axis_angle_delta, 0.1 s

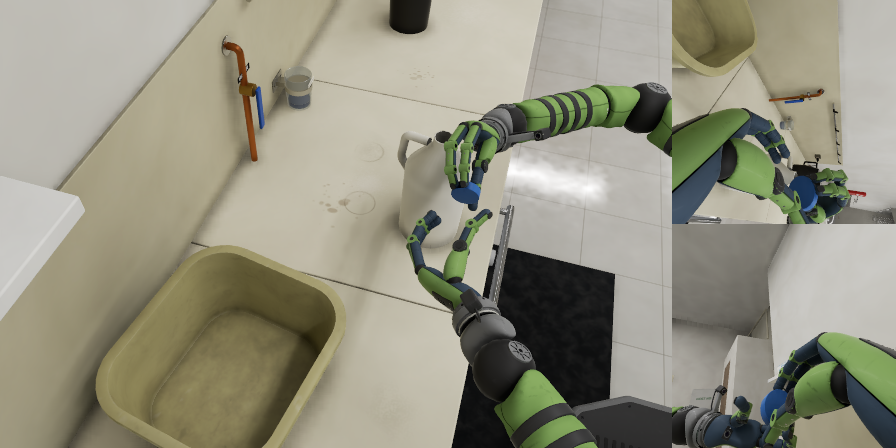R 659 -7 333, 0 98 -18, 50 15 85, 42, tips 14 8 146, 23 65 144, 6 65 144. L 660 50 323, 0 -98 17, -87 9 49, 70, tips 15 2 145, 23 -84 144, 6 -83 144. Camera 652 682 1039, 19 -61 -77, -95 -31 0

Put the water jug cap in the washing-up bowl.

right position: 0.0 0.0 0.0; gripper: 2.8; thumb: 0.1 1.6 0.2; index: -0.2 -1.2 -0.4; middle: 0.0 -0.7 -0.3
left position: 0.0 -2.1 0.5; gripper: 6.1; thumb: 0.0 -0.5 0.1; index: 0.0 0.5 0.1; middle: 0.0 0.5 0.0
